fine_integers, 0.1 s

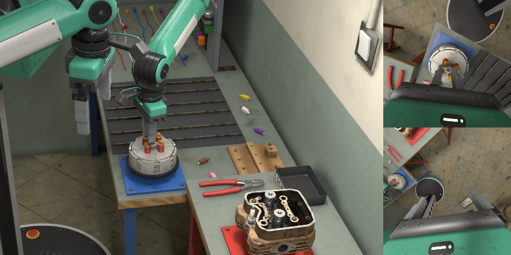R 393 -424 503, 0 0 -100, 0 -100 0, 110. L 384 24 143, 0 -1 -100, -64 77 0, 23. Base. Camera 728 -1355 1138, -14 82 -56, 98 20 5
39307,-42440,50289,-31397,-9,17,11000,38409,2431,14287,10592,-29545,91,2262,0,0,0

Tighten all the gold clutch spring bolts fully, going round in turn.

39429,-42416,50207,-31400,-8,52,11000,39638,5144,14216,10589,-29543,88,2262,-10,-3,1
